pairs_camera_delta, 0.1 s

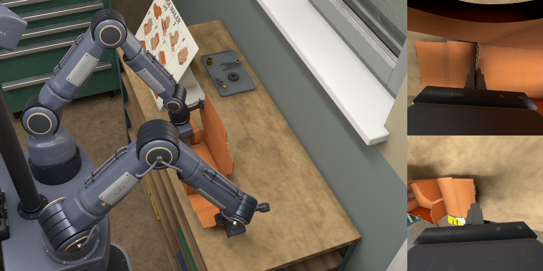R 63 257 1537, -17 30 94, 29 92 -25, 0. L -58 24 1782, 15 64 75, 34 68 -65, 2. Base. Camera 2210, 3 -66 -75

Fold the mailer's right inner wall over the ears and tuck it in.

R: position x=+5 y=+34 z=+13 rotation rx=+5.1 ry=-1.1 rz=+1.2 | L: position x=+1 y=+1 z=+0 rotation rx=-0.1 ry=+0.0 rz=-0.1 grip=-2 | base forward=+0 left=+0 turn_left=+0.0
